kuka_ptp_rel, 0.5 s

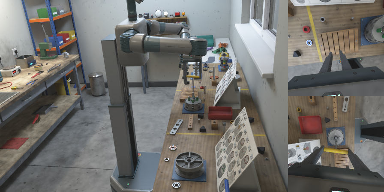R joints 86 13 -98 116 -98 84 -153, 450 31 248, 0 0 -100, -98 22 0, 99. L joints 74 53 -110 136 59 -76 89, 378 243 129, 0 0 -100, 1 -100 0, 29. Torso joints 915. Base. Camera 543 -1889 953, -22 89 -40, 98 20 -10

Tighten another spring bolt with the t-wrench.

R: PTP_REL {A1 -0.47, A2 0.01, A3 0.43, A4 -0.17, A5 -0.26, A6 0.54, A7 9.31}
R: GRIP(88.3)
